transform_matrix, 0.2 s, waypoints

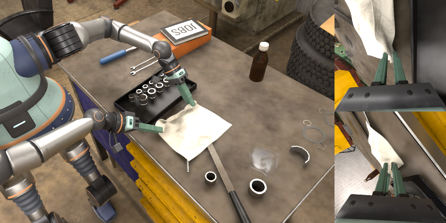R 337 351 900, 31 76 -57, -69 -23 -68, 12. L 308 540 879, 60 7 -79, -80 1 -60, 13. Camera 843 4 1651, -53 42 -73, 65 76 -4
right matrix: 0.650 -0.694 0.310 0.337 -0.607 -0.228 0.761 0.351 -0.458 -0.683 -0.570 0.900; gripper: 0.012
left matrix: 0.033 -0.796 0.604 0.308 -0.998 0.010 0.067 0.540 -0.059 -0.605 -0.794 0.879; gripper: 0.013

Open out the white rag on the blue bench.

right matrix: 0.663 -0.680 0.313 0.336 -0.603 -0.236 0.762 0.346 -0.444 -0.694 -0.567 0.904; gripper: 0.034
left matrix: 0.033 -0.796 0.604 0.303 -0.998 0.010 0.067 0.542 -0.059 -0.605 -0.794 0.883; gripper: 0.022
